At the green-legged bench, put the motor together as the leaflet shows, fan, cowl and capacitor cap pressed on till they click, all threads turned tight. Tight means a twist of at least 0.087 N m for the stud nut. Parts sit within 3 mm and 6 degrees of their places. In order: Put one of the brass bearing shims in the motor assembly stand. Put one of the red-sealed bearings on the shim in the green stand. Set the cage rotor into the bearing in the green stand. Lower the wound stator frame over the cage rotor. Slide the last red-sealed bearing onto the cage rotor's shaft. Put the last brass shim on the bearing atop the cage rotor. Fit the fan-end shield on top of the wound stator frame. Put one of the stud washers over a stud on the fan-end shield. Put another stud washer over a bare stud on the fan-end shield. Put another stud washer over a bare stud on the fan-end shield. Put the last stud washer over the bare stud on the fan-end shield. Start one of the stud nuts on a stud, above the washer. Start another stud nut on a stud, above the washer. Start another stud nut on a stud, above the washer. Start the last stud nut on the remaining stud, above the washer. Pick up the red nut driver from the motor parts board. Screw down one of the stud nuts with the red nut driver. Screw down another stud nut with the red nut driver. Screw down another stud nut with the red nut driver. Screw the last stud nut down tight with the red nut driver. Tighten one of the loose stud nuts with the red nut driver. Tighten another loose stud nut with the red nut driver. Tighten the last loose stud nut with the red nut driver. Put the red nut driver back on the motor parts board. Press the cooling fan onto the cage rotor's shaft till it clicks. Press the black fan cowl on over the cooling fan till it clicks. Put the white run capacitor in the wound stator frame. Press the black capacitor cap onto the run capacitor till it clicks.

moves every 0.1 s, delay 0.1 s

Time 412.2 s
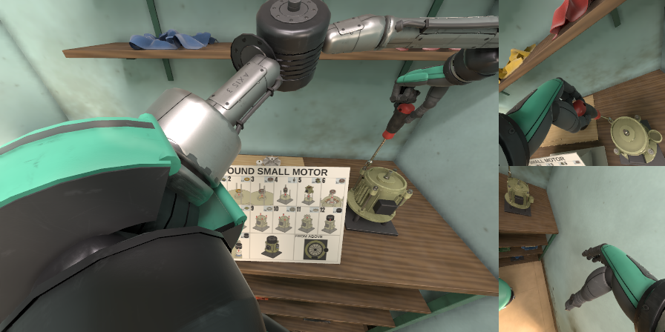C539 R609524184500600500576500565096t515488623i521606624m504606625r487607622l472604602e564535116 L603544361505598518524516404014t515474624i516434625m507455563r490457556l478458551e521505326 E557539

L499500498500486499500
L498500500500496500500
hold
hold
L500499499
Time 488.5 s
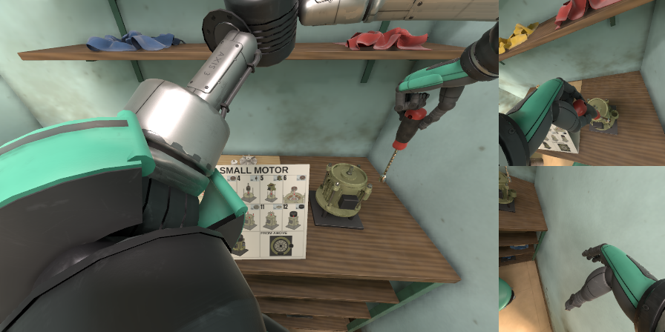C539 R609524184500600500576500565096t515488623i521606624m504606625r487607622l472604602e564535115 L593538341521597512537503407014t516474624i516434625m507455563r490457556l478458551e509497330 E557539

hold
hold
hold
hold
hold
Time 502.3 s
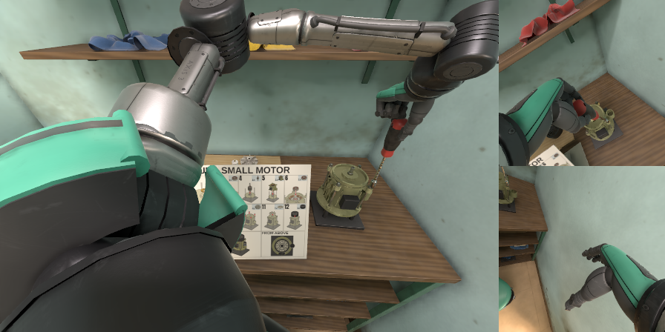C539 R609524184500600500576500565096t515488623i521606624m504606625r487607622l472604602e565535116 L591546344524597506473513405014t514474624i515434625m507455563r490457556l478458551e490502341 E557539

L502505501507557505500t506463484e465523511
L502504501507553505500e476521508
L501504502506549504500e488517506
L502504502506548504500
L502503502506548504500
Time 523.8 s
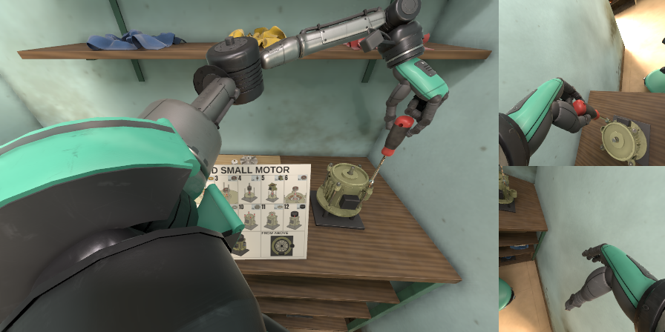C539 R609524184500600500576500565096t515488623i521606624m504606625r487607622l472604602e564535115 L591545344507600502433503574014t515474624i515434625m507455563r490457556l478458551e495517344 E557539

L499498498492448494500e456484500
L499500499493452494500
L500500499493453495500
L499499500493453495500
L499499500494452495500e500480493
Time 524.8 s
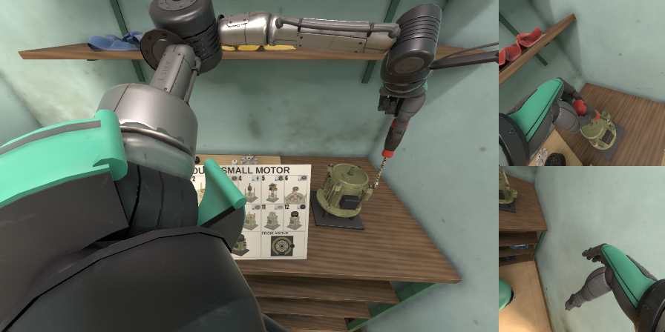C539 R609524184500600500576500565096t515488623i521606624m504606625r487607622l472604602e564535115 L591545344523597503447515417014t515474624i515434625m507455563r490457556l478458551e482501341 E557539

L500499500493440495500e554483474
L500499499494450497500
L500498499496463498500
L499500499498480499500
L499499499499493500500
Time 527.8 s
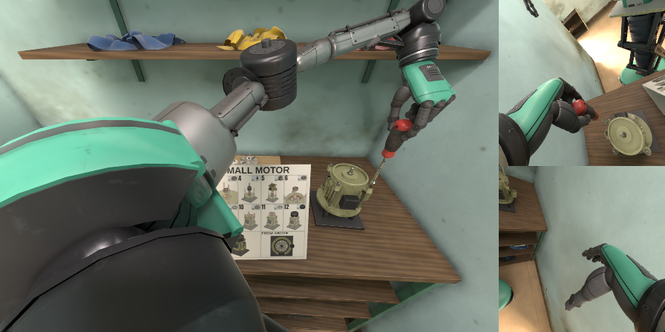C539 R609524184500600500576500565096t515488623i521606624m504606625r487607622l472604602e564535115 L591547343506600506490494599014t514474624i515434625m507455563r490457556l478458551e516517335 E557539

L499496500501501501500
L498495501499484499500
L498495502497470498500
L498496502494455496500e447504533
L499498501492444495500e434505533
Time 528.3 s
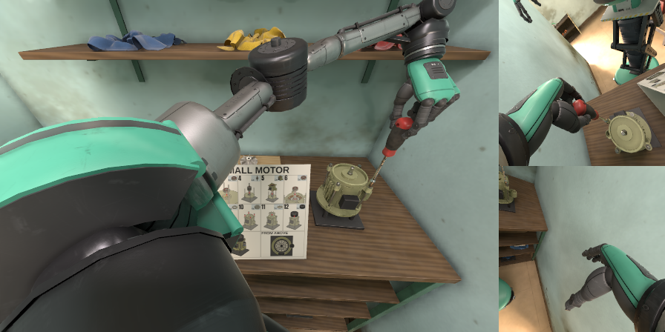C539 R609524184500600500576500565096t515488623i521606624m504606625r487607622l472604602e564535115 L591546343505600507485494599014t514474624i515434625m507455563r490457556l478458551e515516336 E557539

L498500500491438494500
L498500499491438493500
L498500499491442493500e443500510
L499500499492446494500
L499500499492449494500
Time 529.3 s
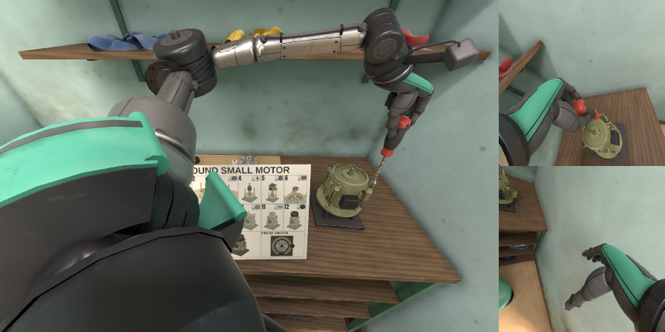C539 R609524184500600500576500565096t515488623i521606624m504606625r487607622l472604602e564535115 L591545344519598499409517463014t514474624i515434625m507455563r490457556l478458551e476513346 E557539

L500500500492441496500e540475487
L501500500493438495500
L501500500493437495500e556480478
L500499499493443496500
L500498499494453497500
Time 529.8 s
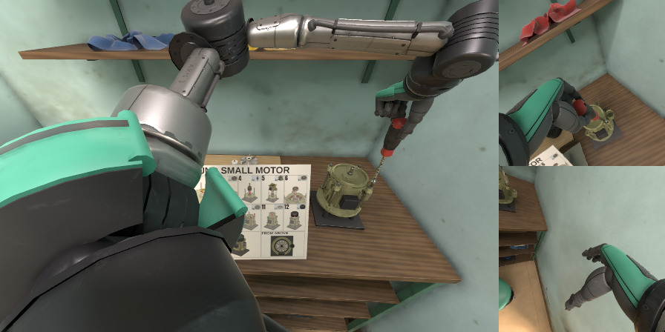C539 R609524184500600500576500565096t515488623i521606624m504606625r487607622l472604602e564535115 L591545344526596508494510401014t514474624i515434625m507455563r490457556l478458551e495502340 E557539

L499500499496468499500
L499500499498485500500
hold
hold
hold
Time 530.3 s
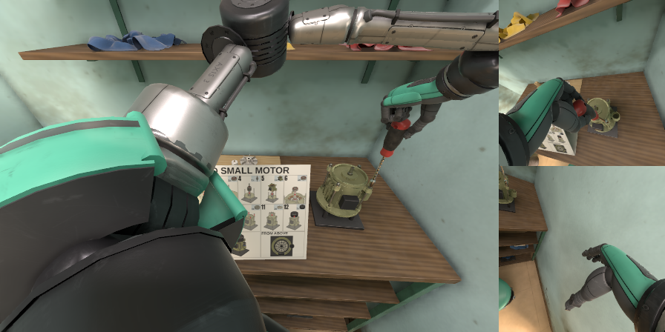C539 R609524184500600500576500565096t515488623i521606624m504606625r487607622l472604602e564535115 L590546344524596513541503409014t514474624i515434625m507455563r490457556l478458551e507501334 E557539

L500493500
L502487502500499500500e500493495
L505482509501498501500
L509483517502496502500
L514489525503494503500
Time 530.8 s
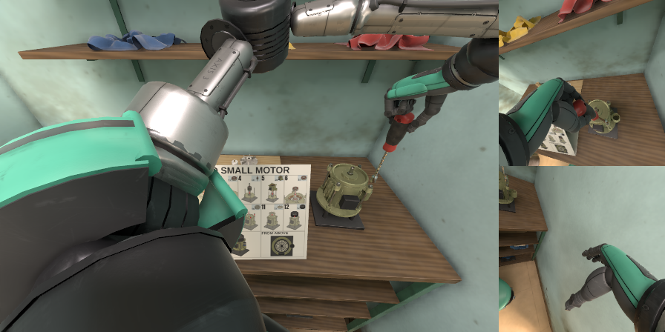C539 R609524184500600500576500565096t515488623i521606624m504606625r487607622l472604602e564535115 L591541345523596514542503409014t514474624i515434625m507455563r490457556l478458551e508499332 E557539

L518499530504492504500
L517505529504491505500
L515507525504492504500
L511507517503494503500
L506507512502496502500
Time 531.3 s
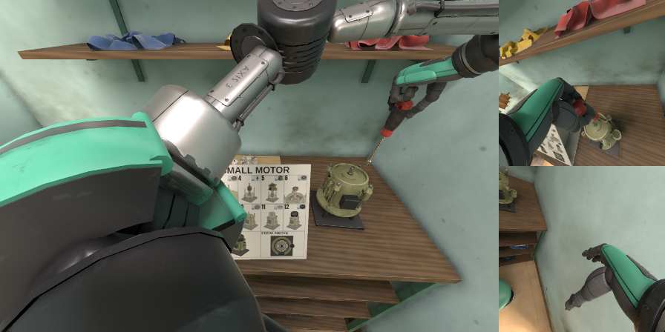C539 R609524184500600500576500565096t515488623i521606624m504606625r487607622l472604602e564535115 L598540358513597521553511416014t514474624i515434625m507455563r490457556l478458551e520502325 E557539

L503505507502497501500
L502504504
L501502502t506462484
hold
hold
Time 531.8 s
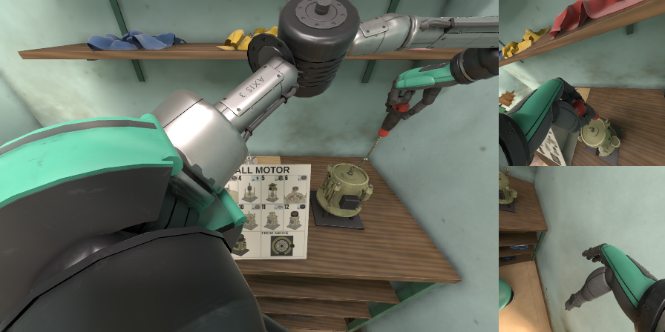C539 R609524184500600500576500565096t515488623i521606624m504606625r487607622l472604602e564535115 L600543362510597524556514419014t514474624i515434625m507455563r490457556l478458551e525506323 E557539

hold
L499501500500500501500
L499502500500499502500
L499503500
L500502500
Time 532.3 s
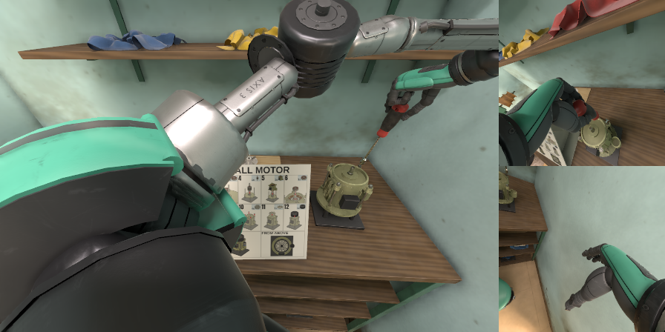C539 R609524184500600500576500565096t515488623i521606624m504606625r487607622l472604602e564535115 L600543363509597524556515419014t515474624i515434625m507455563r490457556l478458551e526506323 E557539

hold
L500500500
hold
hold
L499502500499514503500e485492510
L499504501498529505500
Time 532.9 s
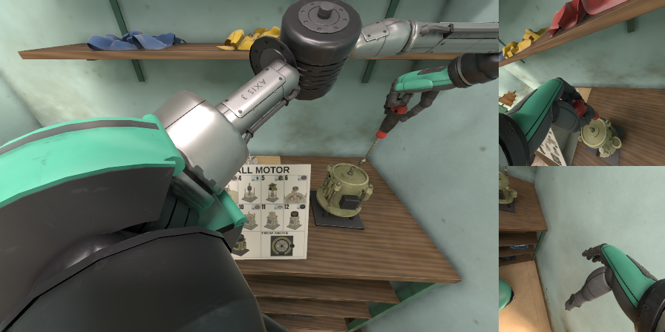C539 R609524184500600500576500565096t515488623i521606624m504606625r487607622l472604602e564535115 L600544363508597524556515418014t515474624i515434625m507455563r490457556l478458551e526507322 E557539

L497504502498545508500
L498503501499555510500e447493532
L498504501499561511500
L500504501499562511500e449507527
L501504501499561510500e457512522
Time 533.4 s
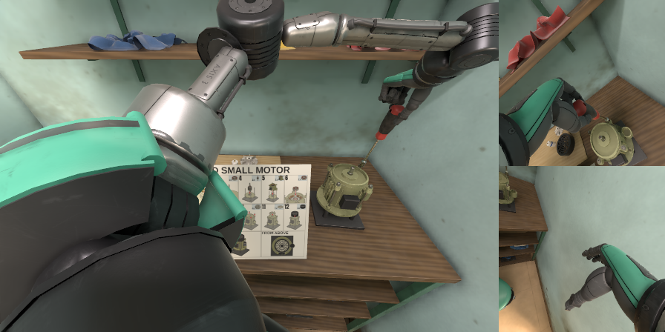C539 R609524184500600500576500565096t515488623i521606624m504606625r487607622l472604602e565535116 L600545363509599515470517406014t516474624i515434625m507455563r490457556l478458551e506503336 E557539

L502503502499558510500e468514516
L501503502499555509500
L501503502500552509500
L501503502500551509500
L502502502499551509500
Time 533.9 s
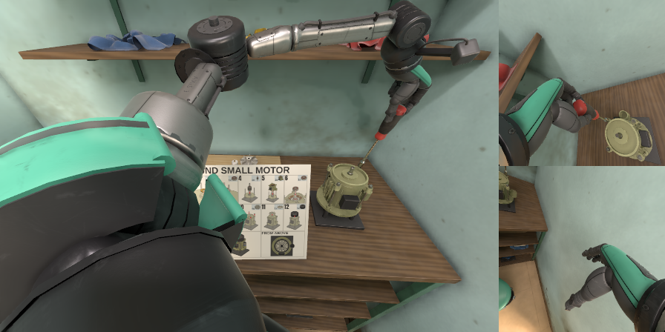C539 R609524184500600500576500565096t515488623i521606624m504606625r487607622l472604602e564535115 L600546363503599510404505473014t516474624i515434625m507455563r490457556l478458551e492510344 E557539

L502502502499551509500
L502502501499546508500
L502502500499538507500
L501500499499521504500t503462483
L499498499499504501500
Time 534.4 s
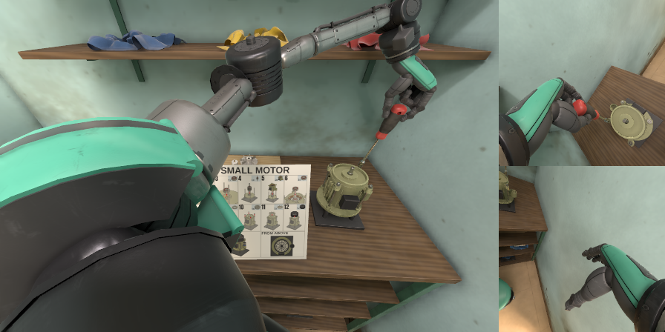C539 R609524184500600500576500565096t515488623i521606624m504606625r487607622l472604602e564535115 L601546363497599510412493547014t516474624i515434625m507455563r490457556l478458551e507516340 E557539

L498496500499486498500
L498495501500473496500
L498496500500461493500e461491513
L498497499500453491500e461487510
L498499499500450491500
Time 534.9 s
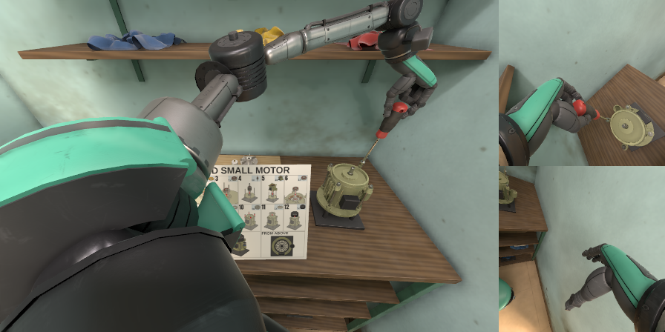C539 R609524184500600500576500565096t515488623i521606624m504606625r487607622l472604602e564535115 L601545363499600509402497517014t515474624i515434625m507455563r490457556l478458551e500515342 E557539

L499499498500450491500
L500500499500449490500e496483495
L500500500500445490500
L500499500500443490500
L500499499500440490500e536483480
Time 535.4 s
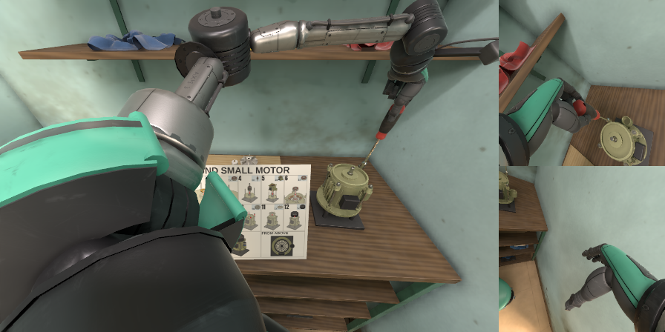C539 R609524184500600500576500565096t515488623i521606624m504606625r487607622l472604602e564535115 L600545363507599510426512434014t515474624i515434625m507455563r490457556l478458551e493507342 E557539

L500499500501439490500
L500498500501438490500
L500499499501440491500e556503467
L500499498500449492500
L500499498500461494500
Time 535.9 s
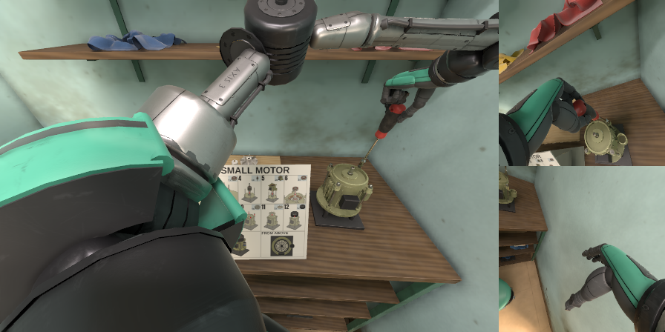C539 R609524184500600500576500565096t515488623i521606624m504606625r487607622l472604602e564535115 L600544363510597520531516406014t514474624i515434625m507455563r490457556l478458551e515503330 E557539

L499500498500477497500
hold
hold
L499499500
L500500500500502501500
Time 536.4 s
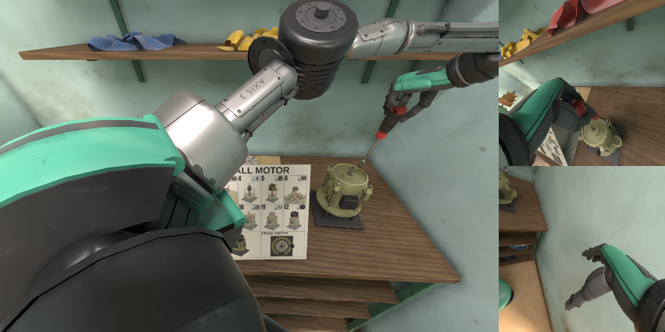C539 R609524184500600500576500565096t515488623i521606624m504606625r487607622l472604602e564535115 L600545363508597522556514418014t514474624i515434625m507455563r490457556l478458551e525507323 E557539

L500502501500513502500
L500505501501527504500e472490520
L498504501500543507500e457488528
L498503501500555510500e448492531
L498503501499561511500
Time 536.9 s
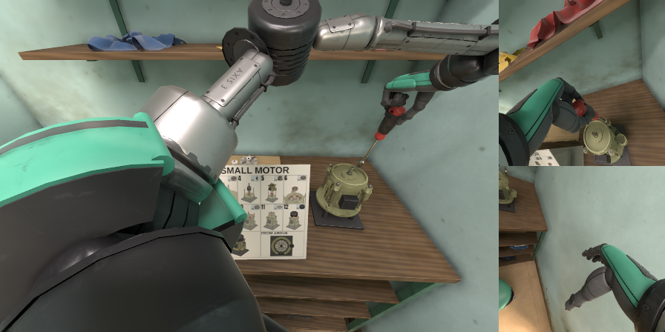C539 R609524184500600500576500565096t515488623i521606624m504606625r487607622l472604602e564535115 L600546363510597520524517405014t514474624i515434625m507455563r490457556l478458551e515503330 E557539

L500503501499562511500e448508527
L501503502499561510500
L502502501499559510500
L502502501499555509500e481517512
L501502502499552509500
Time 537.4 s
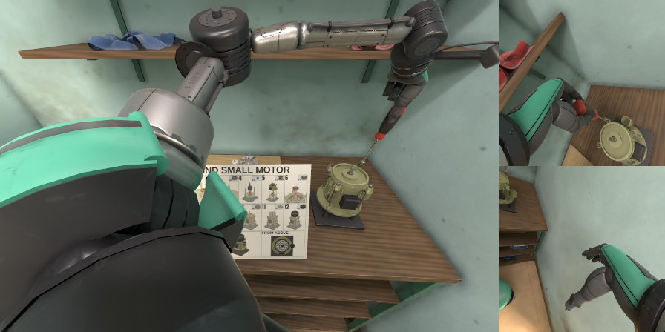C539 R609524184500600500576500565096t515488623i521606624m504606625r487607622l472604602e564535115 L600545363506599510420511441014t514474624i515434625m507455563r490457556l478458551e493507342 E557539

L501502502499551509500
L501501502499551509500
L502501501499551509500
L502501500499546508500
L502500499499538506500
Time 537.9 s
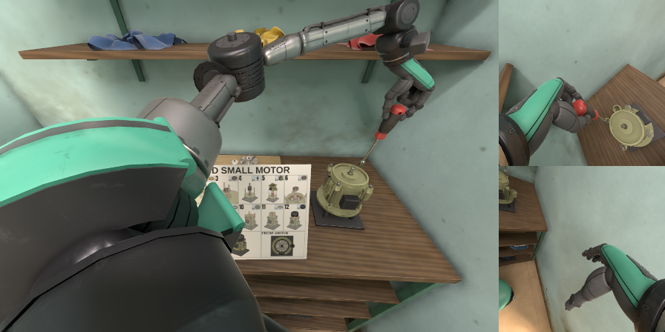C539 R609524184500600500576500565096t515488623i521606624m504606625r487607622l472604602e564535115 L600546363499600509401497516014t514474624i515434625m507455563r490457556l478458551e500515343 E557539

L500498499500521503500
L499497499500503501500
L498495500500486498500
L498494500500473495500
L498496501500461493500e461492514
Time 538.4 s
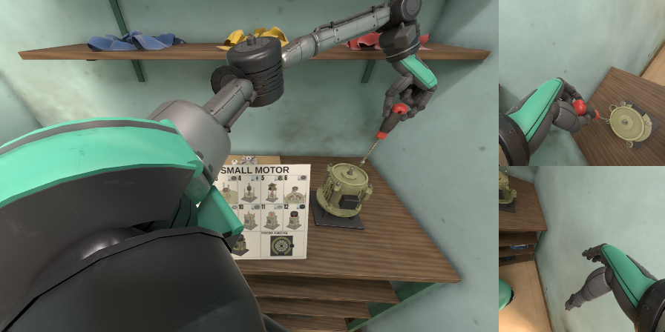C539 R609524184500600500576500565096t515488623i521606624m504606625r487607622l472604602e564535115 L600545363497600508407494537014t514474624i515434625m507455563r490457556l478458551e508516340 E557539

L498498500500454492500e462488510
L498500499500450491500
L499500498500449490500e481482499
L500500498500449490500
L500499499500446490500
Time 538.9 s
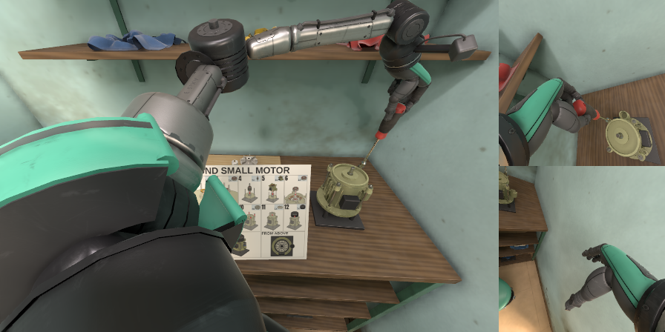C539 R609524184500600500576500565096t515488623i521606624m504606625r487607622l472604602e564535115 L600545363505599509410508457014t514474624i515434625m507455563r490457556l478458551e492510344 E557539

L500499500500443490500
L500499500501440490500e536484481
L500499500501439490500
L500498499501438490500e554493470
L500499499500440490500
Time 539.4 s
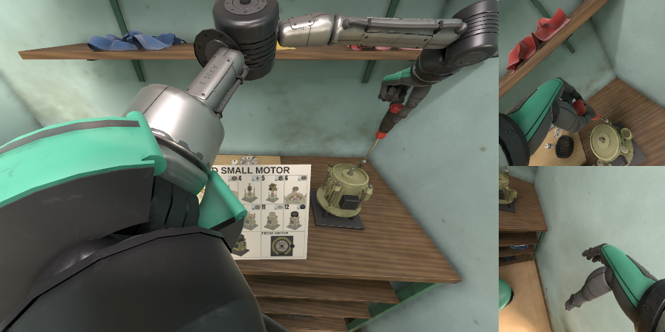C539 R609524184500600500576500565096t515488623i521606624m504606625r487607622l472604602e564535115 L600545363511598516490518402014t514474624i515434625m507455563r490457556l478458551e504503337 E557539

L501498498500449492500
L500499498500461495500
L499500498500477497500
Lt506462484i507537483
hold
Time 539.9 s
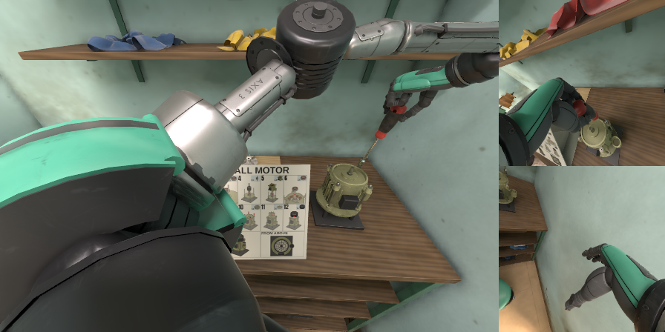C539 R609524184500600500576500565096t515488623i521606624m504606625r487607622l472604602e564535115 L600545363509597523555514418014t514474624i515434625m507455563r490457556l478458551e524507324 E557539

hold
hold
hold
L501503500500513503500e489493507
L501505500500528506500
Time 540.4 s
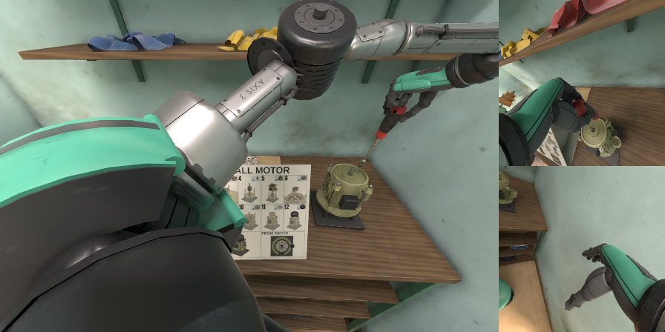C539 R609524184500600500576500565096t515488623i521606624m504606625r487607622l472604602e564535115 L600545363509597523555514418014t515473624i515433625m507455563r490457556l478458551e525507323 E557539

L499505501500544509500
L498504501499555510500
L498504502499561511500e444500532
L500504502499563511500e447506527
L501504501500561511500e456512522
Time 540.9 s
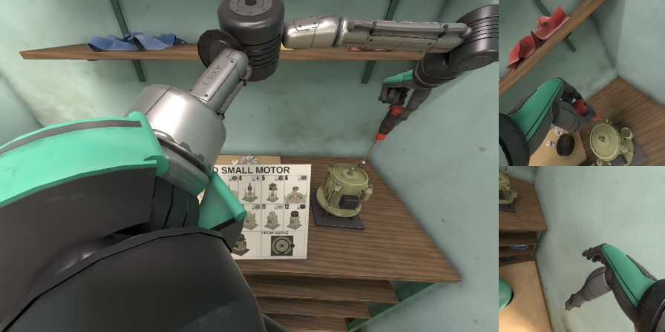C539 R609524184500600500576500565096t515488623i521606624m504606625r487607622l472604602e565535116 L600545363509598515471518406014t515473624i515433625m507455563r490457556l478458551e506503336 E557539

L502504501500558510500e467515517
L502503501499555509500
L501502502499553509500
L501502502499551509500
L501502502499550508500
